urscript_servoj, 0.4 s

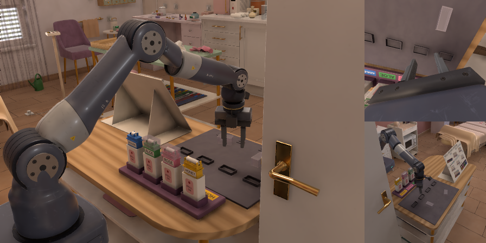R joints 13 59 53 3 65 -39, 655 -124 116, 6 3 -100, 42 -91 0, 47. Torso joints 543. Base. Camera -258 -742 647, 68 63 -38, 66 -75 -5
servoj([0.2226, 1.0221, 0.9324, 0.0474, 1.1374, -0.6779])
rq_move(146)
set_torso([0.543])
set_base([0.000, 0.000, 0.0000])

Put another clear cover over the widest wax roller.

servoj([0.2297, 1.2376, 0.5969, 0.0304, 1.2246, -0.3850])
set_base([0.000, 0.000, 0.0001])
